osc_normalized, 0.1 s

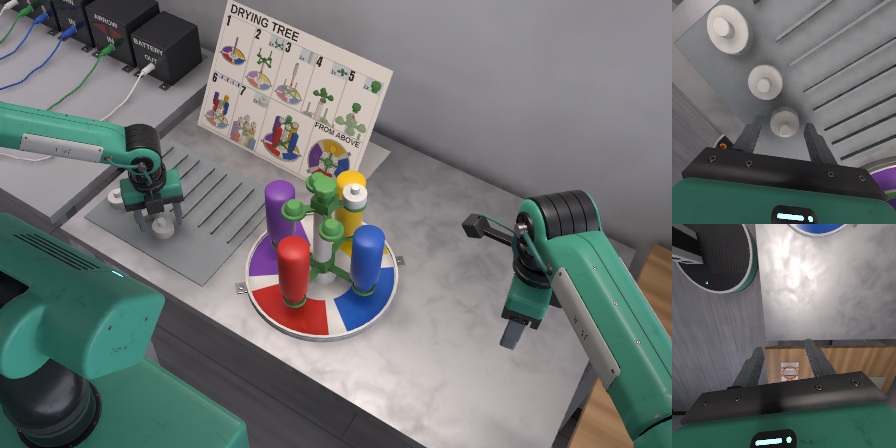R 512 -331 331, -1 -1 -100, 99 17 -1, 60. L 526 380 37, 1 -1 -100, 75 -66 1, 62. Base. Camera -48 -359 1141, 54 31 -78, 54 -84 4

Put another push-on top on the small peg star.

[0.000, 0.000, 0.000, 0.000, 0.000, 0.000, -0.10, 0.000, 0.001, -0.022, 0.000, 0.000, 0.000, -0.12, 0.000, 0.000, 0.000]
